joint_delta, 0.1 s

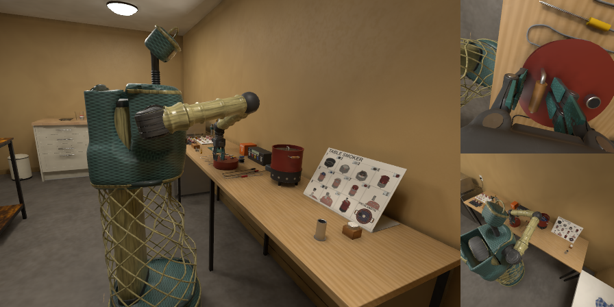R joints 103 -21 71 95 -79 -66 3, 407 415 78, 0 0 -100, 95 31 0, 48. Torso joints 719. Base. Camera 295 -1298 545, 11 96 -24, 99 -11 3

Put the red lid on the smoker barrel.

R500500498501499501501500 B500500500
